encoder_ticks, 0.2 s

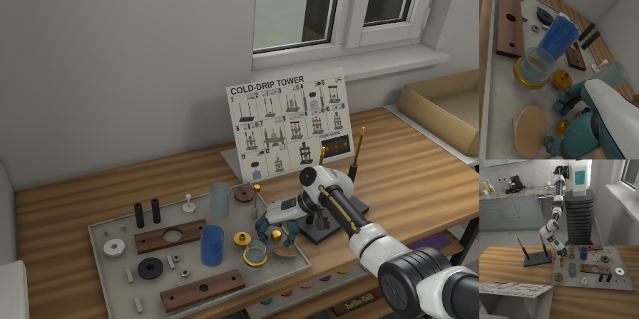R joints 45 4 48 38 -71 -62, 627 -172 24, 3 5 -100, 59 81 6, 40, tips 15 19 124, 23 75 125, 6 74 125, -10 41 66, -21 39 60. Torso joints 372. Base. Camera 23 262 825, 71 -37 -60, -44 -90 4
2564,2096,2598,2478,1236,1344,40,15,19,124,23,75,125,6,74,125,-10,41,66,-21,39,60,372,0,0,2048

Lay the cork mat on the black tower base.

2561,2097,2607,2480,1235,1348,40,15,19,125,23,74,125,7,74,125,-10,41,66,-22,39,60,372,0,0,2048
